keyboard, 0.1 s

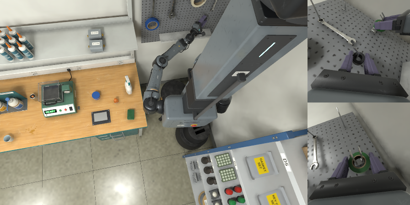R 704 1186 1171, 8 -71 70, 96 26 15, 61. L 503 1186 1134, 59 -27 76, 44 90 -2, 35. Base. Camera 1751, 7 94 32, 100 -7 0

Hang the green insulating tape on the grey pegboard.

R> z21 L> z40
